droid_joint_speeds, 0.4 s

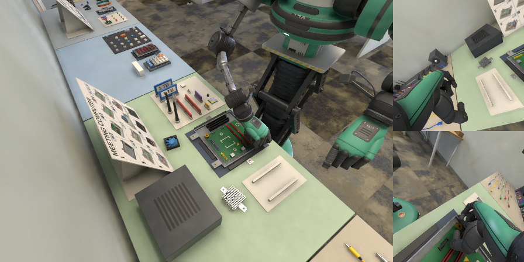R joints 37 13 -60 83 66 -68 -52, 368 93 16, -1 0 -100, -20 98 0, 14, tips 17 26 107, 17 68 108, 7 44 74, -10 40 66, -21 39 60. L joints -6 57 12 129 49 -79 26, 414 329 214, 1 0 -100, -100 2 -1, 24, tips 17 -20 107, 16 -74 108, 6 -44 74, -10 -40 66, -21 -39 59. Torso joints 382. Base. Camera 846 295 703, -39 -47 -79, -72 69 -5

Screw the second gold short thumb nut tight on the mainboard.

[0.00, 0.00, 0.00, 0.00, 0.00, 0.00, 0.00, 0.93, 0.002, 0.012, -0.002, 0.001, -0.018, 0.000, 0.000, 0.000, 0.000, 0.000, 0.000, 0.000, 0.000, 0.000, 0.000, 0.00, 0.00, 0.00, 0.00, 0.00, 0.00, 0.00, 0.74, 0.000, 0.000, 0.000, 0.000, 0.000, 0.000, 0.000, 0.000, 0.000, 0.000, 0.000, 0.000, 0.000, 0.000, 0.000, 0.000, 0.000, 0.000, 0.000]
